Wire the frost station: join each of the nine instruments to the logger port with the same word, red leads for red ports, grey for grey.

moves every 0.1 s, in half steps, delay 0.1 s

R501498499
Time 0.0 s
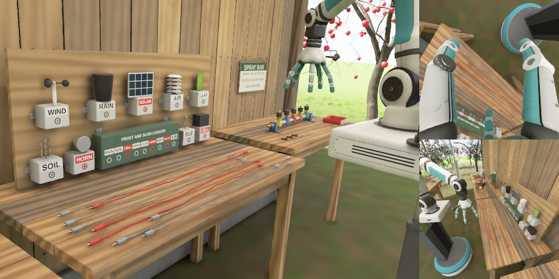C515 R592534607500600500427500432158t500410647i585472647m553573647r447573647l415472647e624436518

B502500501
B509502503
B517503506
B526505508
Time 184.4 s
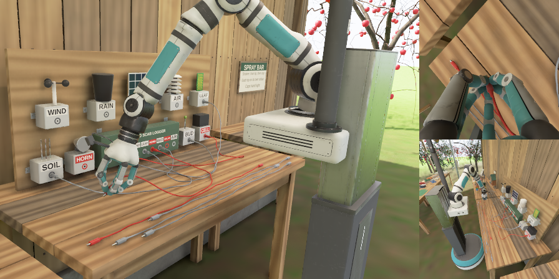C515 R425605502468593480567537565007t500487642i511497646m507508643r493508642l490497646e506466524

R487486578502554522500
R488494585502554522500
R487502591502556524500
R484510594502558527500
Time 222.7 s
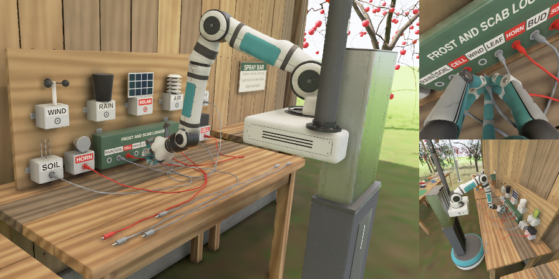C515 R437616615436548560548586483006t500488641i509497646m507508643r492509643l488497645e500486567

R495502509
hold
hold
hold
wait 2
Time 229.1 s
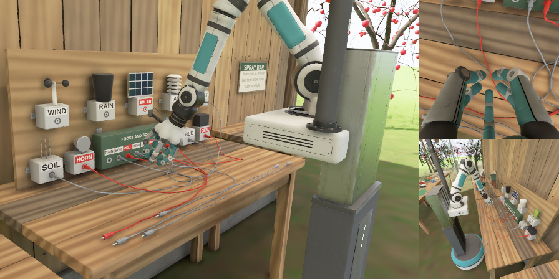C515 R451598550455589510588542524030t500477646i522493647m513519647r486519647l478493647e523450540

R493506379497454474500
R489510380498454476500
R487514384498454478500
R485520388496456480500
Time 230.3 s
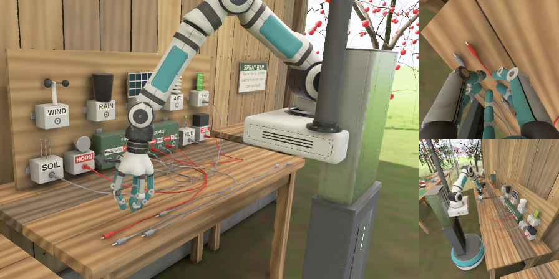C515 R442613490490599487559516579030t500477646i522493647m513519647r486519647l478493647e506469515

R500500500
hold
R503498500
hold
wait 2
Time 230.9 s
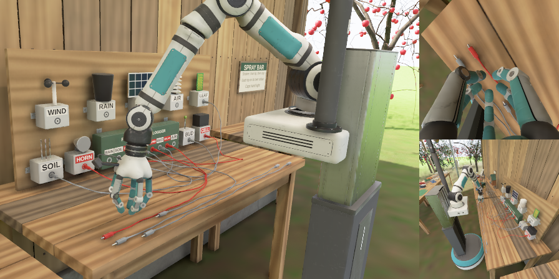C515 R441614489490599487559517579030t500477646i522493647m513519647r486519647l478493647e505470515

hold
R489510481
R476522458
R471528449
R472528453
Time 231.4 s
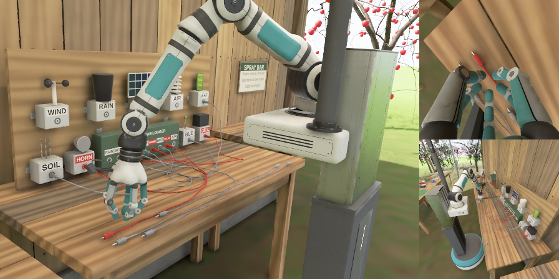C515 R438618483490599487559517579030t500477646i522493647m513519647r486519647l478493647e503473512

R479526468
R489524481
R496520493
R500514497
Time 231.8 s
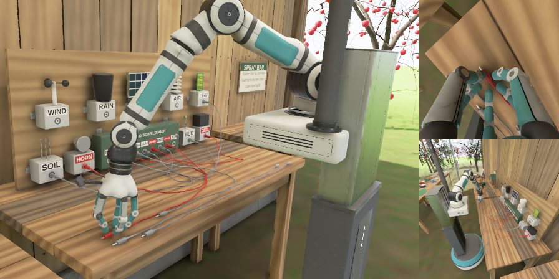C515 R433624477490599487559516579030t500477646i522493647m513519647r486519647l478493647e500482508

R503510500500500500500
R503508500
R502508499t500499501
R500508497
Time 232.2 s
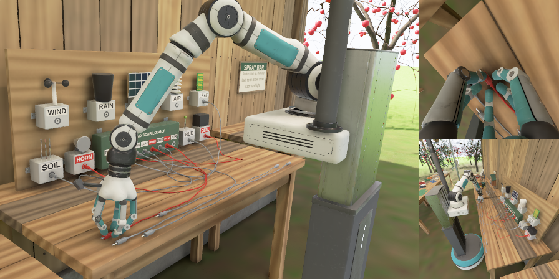C515 R433625476490599486559517579029t500478645i522493647m513519647r486519647l478493647e499483507

R499508496500500500500t500497502
R499510493498500501500t500497502i498501500m499498500r501498500l502501500
R499510493494500502500t500500502i495502500m497496500r503496500l505502500
R499506493491500505500t500498501i495502500m497496500r503496500
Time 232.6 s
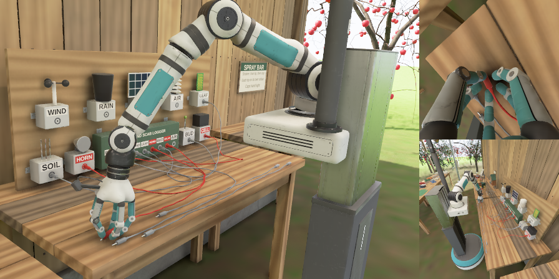C515 R431626475488598485558519579028t500478646i521493647m513518647r487518647l479493647e498484507

R498506494492500506500t500499500i494502500m498496500r503497500l505502500
R496504493492500506500i494502500m498497501r502497501l505502500
R496502493491498508500i494502500m501502501r499502501l505502500
R499500496491500508500i494502500l506502500
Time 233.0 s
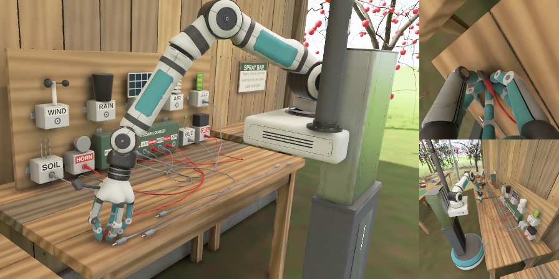C515 R430626473484596479557526578020t500476647i515495647m509512646r491512646l484495647e498484507

R500498497i494502500l506502500
R502494499497500503500t500501499i497501498m500500501r499500500l503500498
R502490499t500512494i482505487m491486491r509486491l518505488
R501488502t500523487i468509473m482474478r518474478l531509474
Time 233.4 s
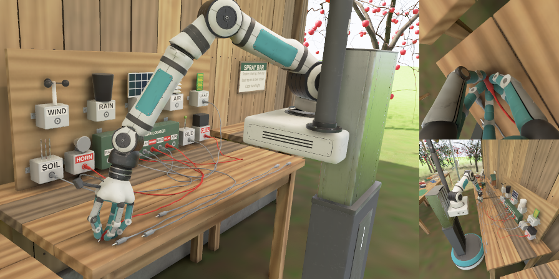C515 R430626472482595475557531577021t500477646i512497648m509514646r490514646l487497648e498484508

R501486502t500527482i461512462m478469467r522470468l538511463
R503484500t500520486i462512462m480473471r520473471l539511462
R503480500m481475473r519475473l538510463
R504476502i463512464m482476474r518475475l538510464
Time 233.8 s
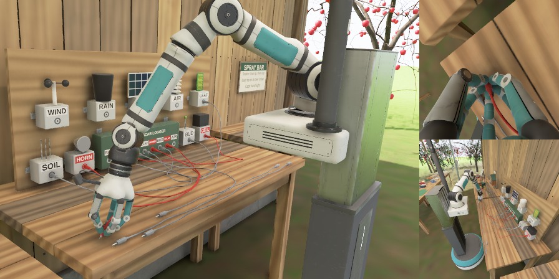C515 R430623472481595475556531577006t500485643i510497646m505507642r495507642l489498646e499482508

R504468502l537509465
R504464502
R504476502
R504490502
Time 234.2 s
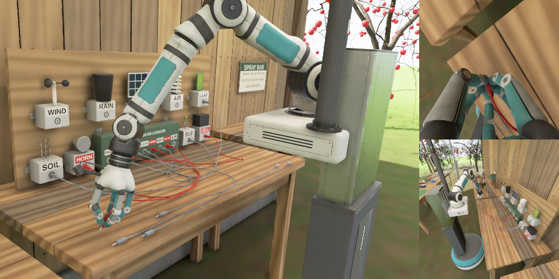C515 R430617473481595475556531577006t500485642i510497646m505507642r495507642l489498646e501477509

Rl538509464
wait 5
Ri463513463m482477475r517476475l538508464
hold
hold
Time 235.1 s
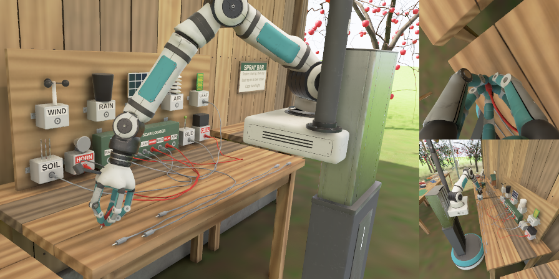C515 R430616473481595475556531577006t500485642i510497646m506507642r494507642l489498646e502477510

R507472518500504500500
R509446539500508503500
R515432565501514507500
R522434586502522509500
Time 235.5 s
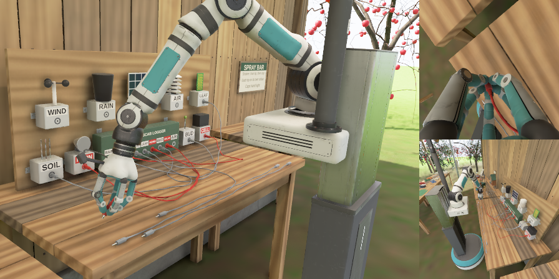C515 R431609478479595476559532574006t500485642i510497646m506507642r494507642l489498646e504472512

R528440599505528512500i462513462m482477476l539507463
R530448608504532515500
R529454611506534516500
R531460612506536516500
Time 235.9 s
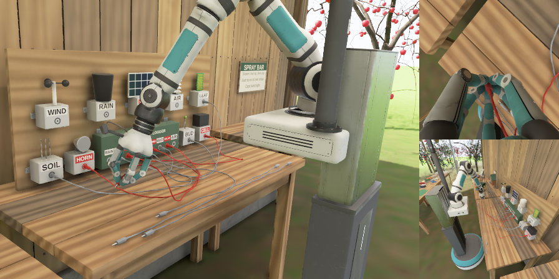C515 R436597501465592484571537560006t500485643i510497646m506507642r494507642l489497646e515457522

R532464614504536517500
R533468618504536517500
R535472621505536519500
R535476621504538520500
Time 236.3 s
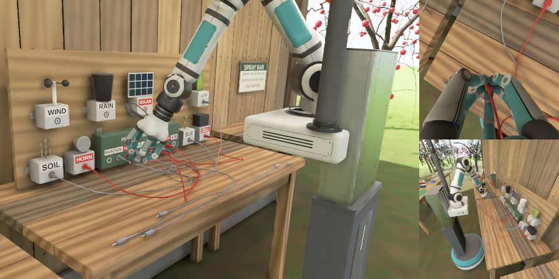C515 R442588525451587498579545541006t500485643i510497646m505507642r494507642l489497646e526448530

R534476623504538520500
R533476621504538520500i462513461m482478477r517476476l539506463
R530476621505538522500
R526476619505538522500
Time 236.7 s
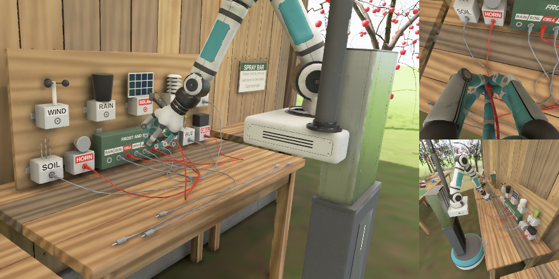C515 R449582552440579516580557519006t500485643i510497646m505507642r494507642l489497646e533443537

R523476619505538522500
R520478621505538525500
R514478623506538526500
R507478621506536526500
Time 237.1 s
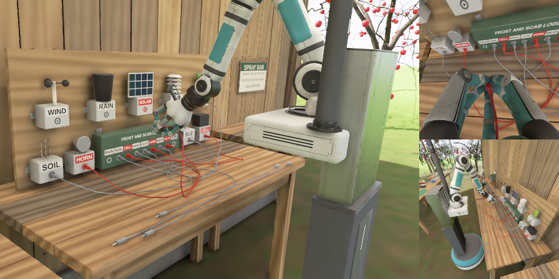C515 R453577578435567535572570500006t500485643i510497646m505507642r494507642l489497646e536443544

R500480622506532529500
R493482620507530530500
R480484617507528528500t500521485i463512464m481475472r519475472l537511465
R470488611509522524500
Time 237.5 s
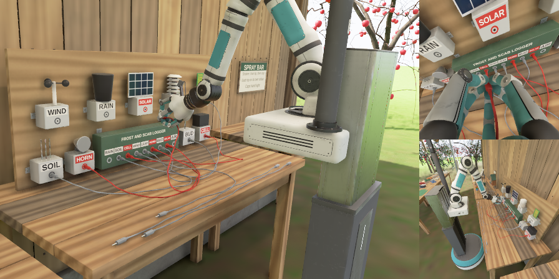C515 R452572605433551553554583488006t500485643i510497646m505507642r494507642l489497646e532446553

R463492593508516519500
R459496573507510515500
R462498552505506509500
R470500533
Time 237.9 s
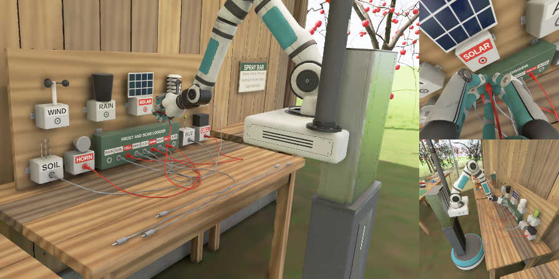C515 R444571624433540563542590487006t500485642i510497646m505507642r494507642l489498646e525453562

R484498516501502502500
R495496507
R500498503501500502500
hold
